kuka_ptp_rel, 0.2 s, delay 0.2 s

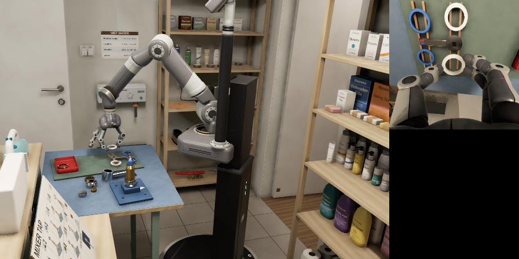R joints -35 34 -25 108 7 51 -62, 563 129 82, -1 0 -100, 68 73 -1, 46, tips 0 -37 176, 30 28 178, 0 32 178, -30 101 173. Torso joints 774. Base. Camera -563 1661 834, 37 -87 -33, -91 -40 5

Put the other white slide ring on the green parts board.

PTP_REL {A1 0.14, A2 -0.03, A3 0.05, A4 0.13, A5 0.08, A6 -0.30, A7 -0.18}
GRIP(30.9)
